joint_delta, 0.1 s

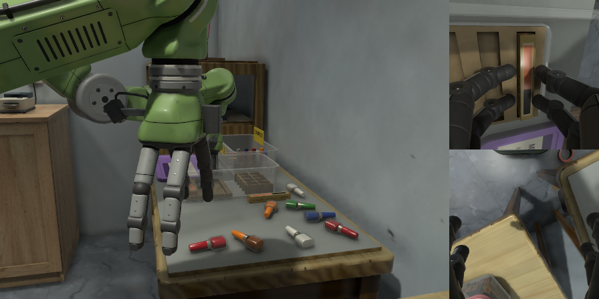R joints -34 -31 87 54 125 141 69, 389 11 159, 0 0 -100, 0 100 0, 126, tips 18 -74 147, 18 74 147, -18 74 147, -18 -74 147. L joints 51 -17 51 65 54 -150 35, 262 465 42, -24 -12 -96, -86 -42 27, 19, tips 18 18 147, 18 -17 147, -18 -17 147, -18 17 147. Torso joints 698. Base. Camera 533 -370 337, -21 95 -23, 97 22 1

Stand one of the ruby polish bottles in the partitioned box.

L500500500500500500500504t500501500i500498500m500498500r500502500 B500500500
